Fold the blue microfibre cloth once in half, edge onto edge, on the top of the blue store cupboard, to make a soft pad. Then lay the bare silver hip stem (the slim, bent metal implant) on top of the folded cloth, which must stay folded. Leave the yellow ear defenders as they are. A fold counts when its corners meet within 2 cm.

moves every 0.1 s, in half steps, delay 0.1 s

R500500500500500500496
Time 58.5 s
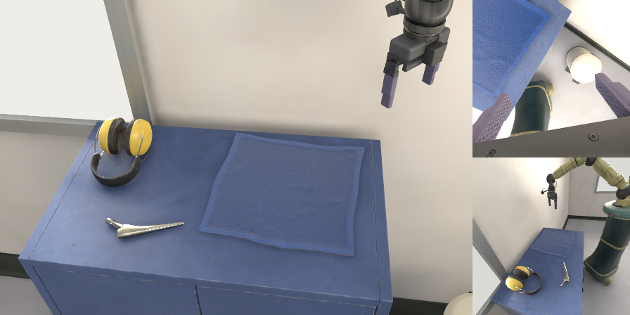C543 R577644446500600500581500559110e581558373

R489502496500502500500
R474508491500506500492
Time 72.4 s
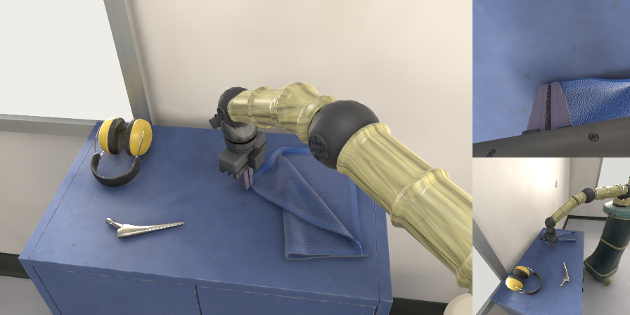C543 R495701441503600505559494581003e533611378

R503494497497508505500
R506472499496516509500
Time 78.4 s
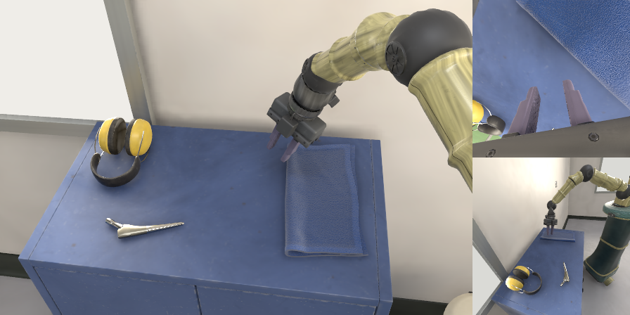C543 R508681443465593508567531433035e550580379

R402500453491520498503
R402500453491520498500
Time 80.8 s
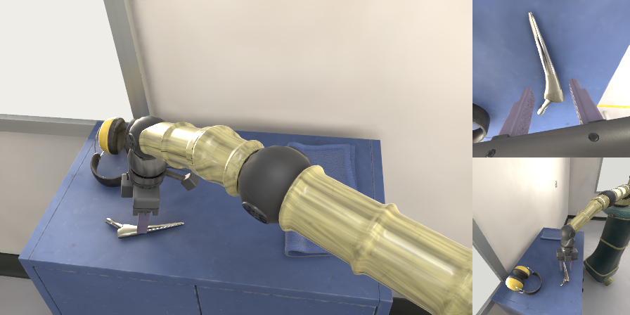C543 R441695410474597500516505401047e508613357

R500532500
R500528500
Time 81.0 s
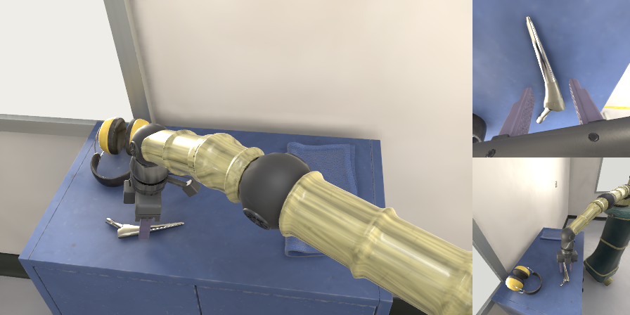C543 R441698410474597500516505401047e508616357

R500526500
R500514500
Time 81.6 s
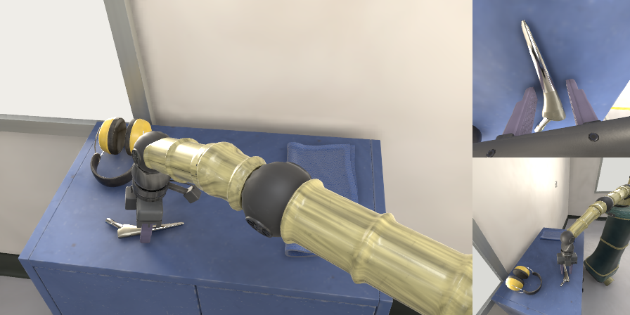C543 R441701410474596500516504401022e509620358

hold
hold
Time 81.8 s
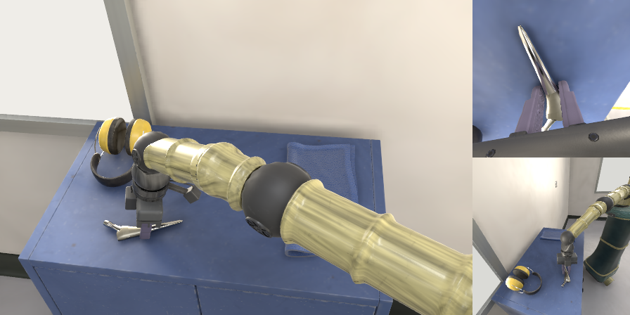C543 R441701410474597500516505401021e509619357

hold
R500496502
R500482502
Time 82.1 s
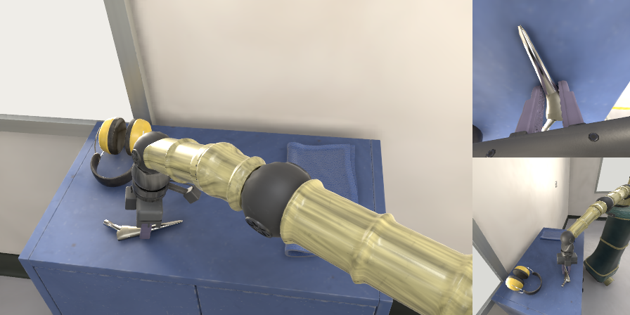C543 R441701410474597501515505401021e509619357

R504460501
R513440501
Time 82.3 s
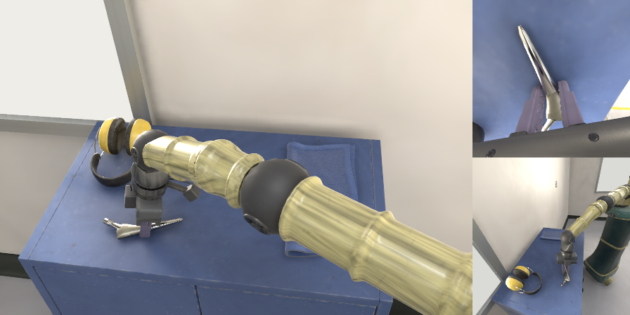C543 R441698410474597501515505401021e508615357

R517442503
R517456503
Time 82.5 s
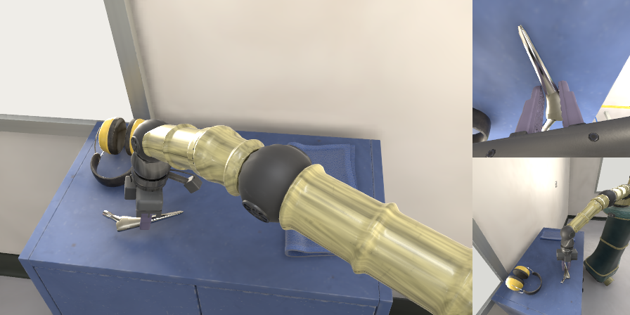C543 R443691411474596501515505401021e509608356

R513476501
R506488501
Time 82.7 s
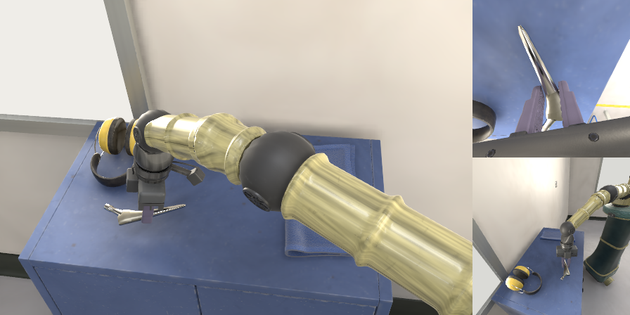C543 R444688411474597501515505401021e509604356

hold
hold
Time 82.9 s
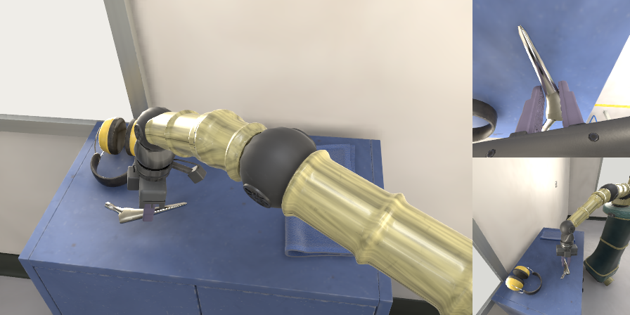C543 R445688411474597501515505401021e509603356

hold
R521498504500490502504
R543496509500480502500
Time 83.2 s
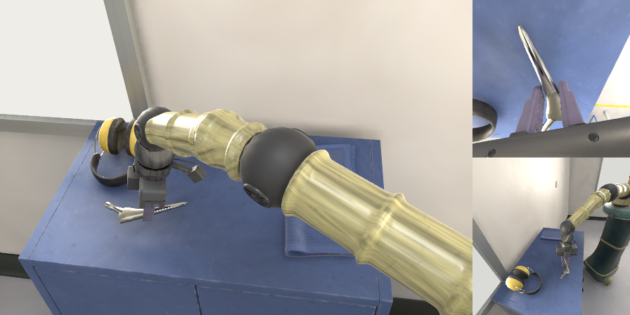C543 R445688411474597501516505401021e510602357

R562490513500472500500
R573492515498466500500
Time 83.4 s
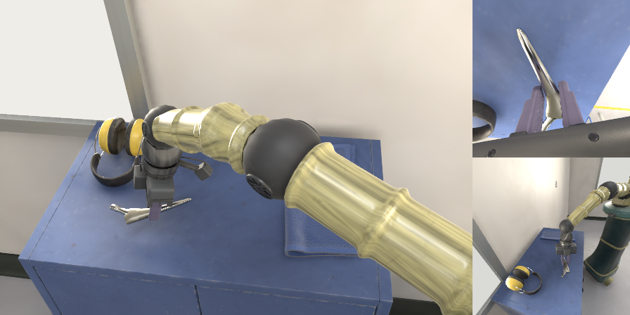C543 R450688413473596499525506403021e513598359

R577492516498462500500
R579492516500462500500
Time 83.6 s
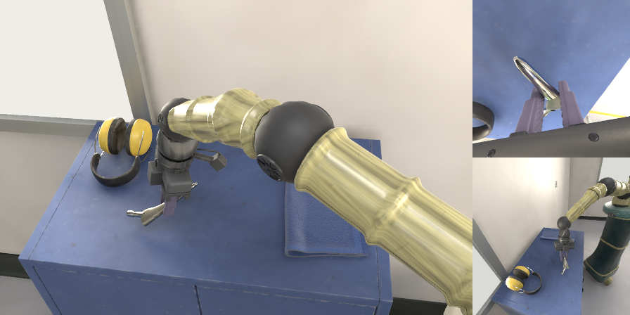C543 R459687414474596495538505408021e518594363

R574492513500464500500
R572494513500464500500
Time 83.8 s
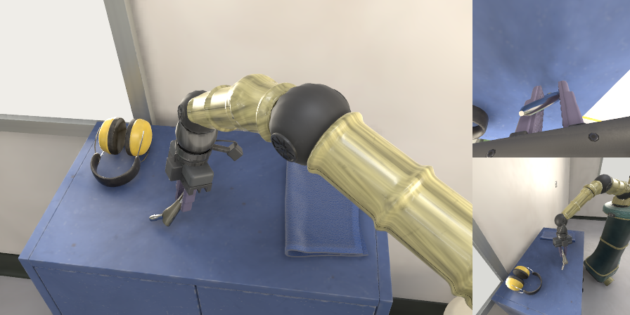C543 R467686416475596492550506414020e522591366

R570496514500462500500e534488525
R570496514500462500500e531490522
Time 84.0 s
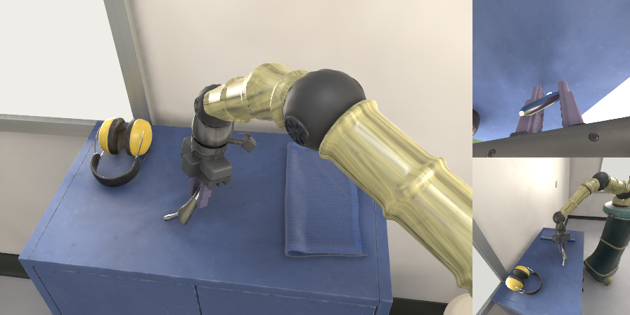C543 R475686418476596488562506421020e526589368

R568496514500464500500
R568496514498468500500
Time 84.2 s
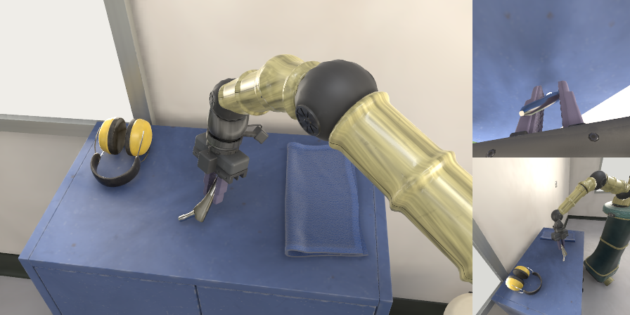C543 R482686419478596485572506431020e530588371

R581496517498470498500
R594496521500472500500
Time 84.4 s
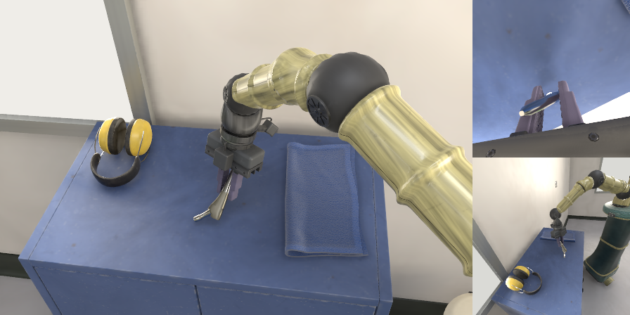C543 R489685421480596482580505440020e534587373

R603498521500472500500
R607500522500470500500
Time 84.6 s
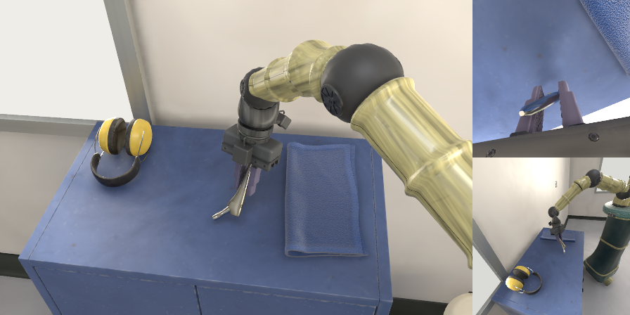C543 R500685424482596480586506448020e540585376

R607504524500466500500
R605506523500464500500
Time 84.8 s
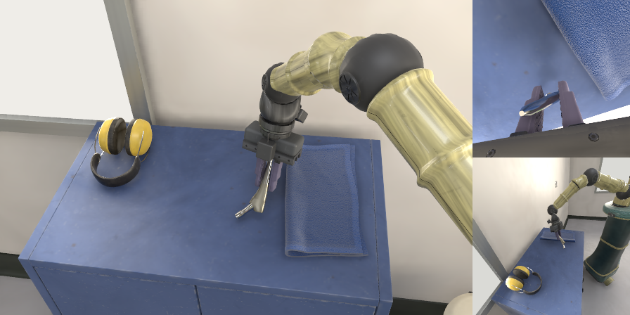C543 R512685426484596479591506459020e546585379

R605508521500464500500
R600510520500464500500
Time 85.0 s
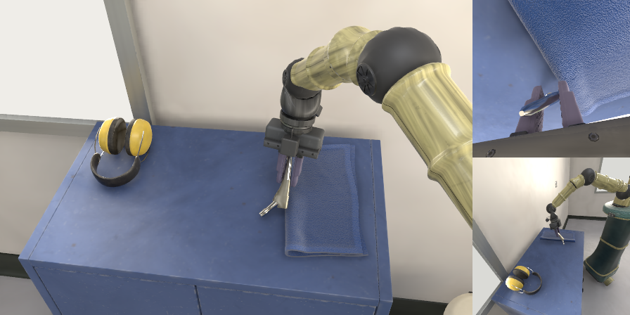C543 R523686429488596477596506472020e552585382

R588520518500466498500
R571534516500472498500
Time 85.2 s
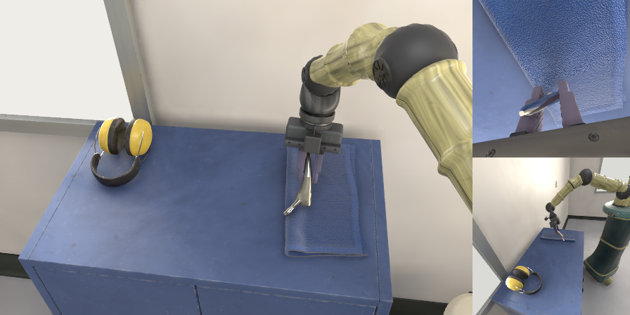C543 R533688431491596475599506485020e556587384

R543544509500484500500
R519546504
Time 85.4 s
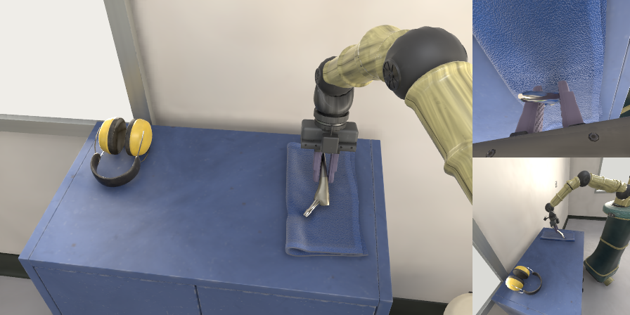C543 R540692433493596474600505494020e559591386

R506536501
R500524500
